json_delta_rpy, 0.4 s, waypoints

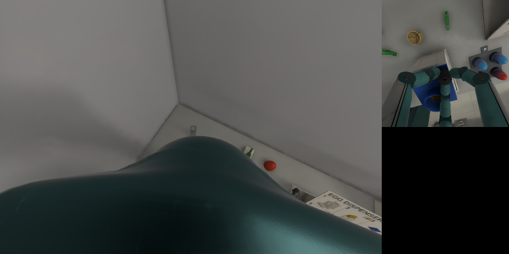R 87 -433 141, -1 -5 -100, -93 -37 3, 20, tips 0 -20 152, 15 9 152, -16 9 152. Base. Camera 89 10 962, 42 6 -91, 15 -99 0

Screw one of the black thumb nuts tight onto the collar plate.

{"arm": {"position": {"x": 1.0, "y": 0.8, "z": -1.2}, "rotation": {"roll": 0.9, "pitch": -2.8, "yaw": -50.8}, "grip": 0.04, "thumb": {"thumb_x": 0.0, "thumb_y": 21.7, "thumb_z": -10.7}, "index": {"index_x": -21.4, "index_y": -11.4, "index_z": -13.0}, "middle": {"middle_x": 21.3, "middle_y": -13.0, "middle_z": -14.2}}}
